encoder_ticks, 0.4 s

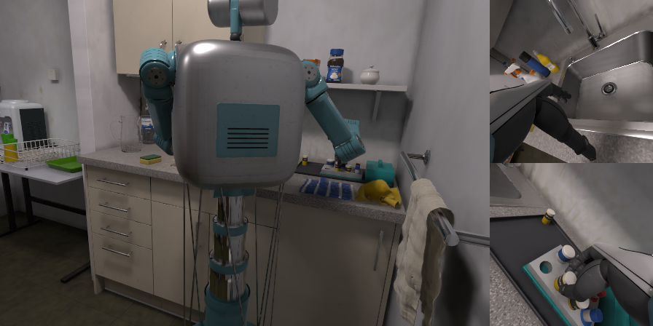R joints -16 34 43 97 42 -67 -6, 310 -611 362, 0 0 -100, 91 -42 0, 21, tips 15 28 124, 21 65 125, 4 64 126. L joints 33 -3 -55 106 -7 -105 53, 408 -39 436, 0 0 -100, -100 0 0, 96, tips 15 12 123, 21 -106 124, 4 -106 125. Torso joints 463. Base. Camera -947 229 706, 93 -27 -25, -26 -96 5
1868,2436,2537,3151,2522,1289,1984,21,15,28,124,21,65,125,4,64,126,2420,2010,1420,3253,1964,854,2652,96,15,12,123,21,-106,124,4,-106,125,463,0,0,2048

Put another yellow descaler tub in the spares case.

1871,2429,2528,3133,2519,1309,1974,7,15,37,122,21,60,123,4,61,124,2421,2009,1420,3253,1964,854,2652,96,15,12,123,21,-106,124,4,-106,125,463,0,0,2048
